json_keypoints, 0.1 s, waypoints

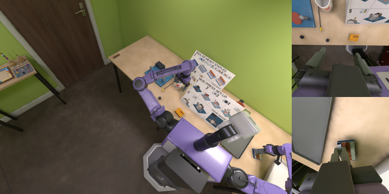R 475 -441 37, -12 26 -96, 41 -86 -29, 12. L 369 330 309, 0 0 -100, -26 -97 0, 94. Base. Camera -278 152 1145, 40 31 -86, 67 -74 5
{"right": {"points": [489.4, -472.2, 151.5, 468.9, -426.9, 41.1, 482.1, -454.5, 31.9]}, "left": {"points": [369.2, 329.9, 429.5, 354.7, 275.0, 309.4, 384.3, 385.0, 309.6]}, "base": [0.0, 0.0, 0.000]}

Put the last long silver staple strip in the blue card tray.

{"right": {"points": [490.7, -474.6, 150.6, 470.5, -430.3, 39.9, 482.8, -456.2, 31.4]}, "left": {"points": [369.2, 331.1, 429.1, 354.0, 275.6, 309.4, 384.0, 385.6, 308.8]}, "base": [-0.1, 0.0, 0.001]}
